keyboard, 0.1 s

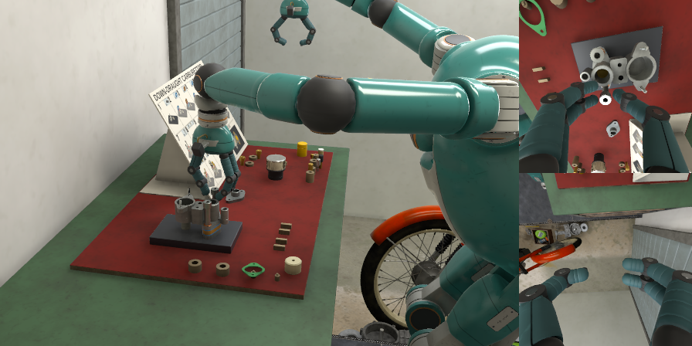R 112 312 1797, -1 100 0, -98 -1 18, 42, tips 0 -30 129, 12 29 130, -12 29 130. L -88 494 1078, 0 100 0, -92 0 39, 20, tips 0 19 146, 12 -18 146, -12 -18 146. Base. Camera 610, 1 39 92, 100 -2 0

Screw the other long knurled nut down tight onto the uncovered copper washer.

R> x1 L> d1 q12 middle 0 -1 1
